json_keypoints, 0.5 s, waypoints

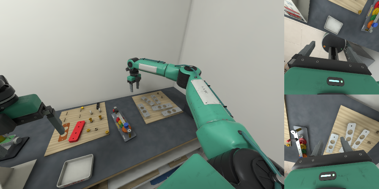R 739 -358 170, 0 1 -100, 32 -95 -1, 60. L 411 123 317, 0 0 -100, 0 -100 0, 110. Base. Head -32 33. Camera 131 -48 561, 71 -44 -55, -53 -85 0
{"right": {"points": [739.0, -359.1, 290.4, 726.2, -320.0, 170.8, 752.2, -395.8, 170.1]}, "left": {"points": [411.4, 122.7, 437.2, 411.2, 57.7, 317.2, 411.2, 187.7, 317.3]}, "base": [0.0, 0.0, 0.000], "head": [-0.560, 0.577]}

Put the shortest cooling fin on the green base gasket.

{"right": {"points": [706.9, -521.5, 263.5, 711.1, -479.9, 144.1, 703.9, -559.7, 142.9]}, "left": {"points": [411.4, 122.2, 437.3, 411.2, 57.3, 317.3, 411.2, 187.3, 317.3]}}
